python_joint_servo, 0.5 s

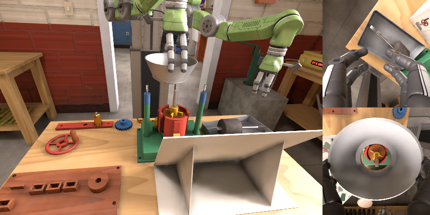R joints -26 11 73 32 113 156 -41, 527 18 349, 0 -1 -100, -100 -1 0, 126, tips 18 -89 137, 18 88 137, -18 88 137, -18 -90 136. L joints 31 -7 71 38 135 128 -126, 473 431 220, 0 0 -100, 65 -76 0, 33, tips 19 25 147, 18 -25 147, -18 -24 147, -18 25 146. Torso joints 795. Base. Camera 1051 -89 490, -85 14 -50, 13 99 5
right.servo_j([-0.453, 0.191, 1.268, 0.559, 1.970, 2.718, -0.723])
right.gripper.move(0.126)
right.move_thumb(0.018, -0.089, 0.137)
right.move_index(0.018, 0.088, 0.137)
right.move_middle(-0.018, 0.088, 0.137)
right.move_ring(-0.018, -0.090, 0.136)
left.servo_j([0.536, -0.117, 1.244, 0.657, 2.348, 2.226, -2.194])
left.gripper.move(0.033)
left.move_thumb(0.019, 0.025, 0.147)
left.move_index(0.018, -0.025, 0.147)
left.move_middle(-0.018, -0.024, 0.147)
left.move_ring(-0.018, 0.025, 0.146)
torso.move(0.795)
base.move(0.000, 0.000, 0.000)

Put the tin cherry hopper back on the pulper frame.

right.servo_j([-0.500, 0.253, 1.194, 0.573, 1.984, 2.708, -0.666])
right.move_thumb(0.018, -0.076, 0.142)
right.move_index(0.018, 0.076, 0.143)
right.move_middle(-0.018, 0.066, 0.146)
right.move_ring(-0.018, -0.073, 0.144)
left.servo_j([0.536, -0.119, 1.246, 0.658, 2.347, 2.227, -2.194])
left.gripper.move(0.034)
left.move_middle(-0.018, -0.025, 0.146)
left.move_ring(-0.018, 0.024, 0.147)
